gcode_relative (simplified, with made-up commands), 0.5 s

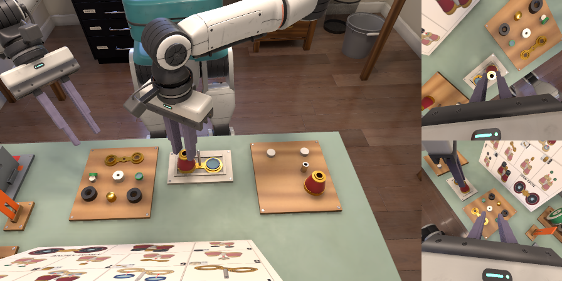R 464 -209 117, 49 38 -79, 62 -79 0, 35. L 498 -5 69, 0 0 -100, -59 -81 0, 26. Base. Camera 890 24 559, -64 5 -76, 11 99 -3

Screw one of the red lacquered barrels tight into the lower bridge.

T2 G91 G1 X-0.1 Y-0.1 Z0.0 A-0.3 B-0.5 C59.6 S25.5
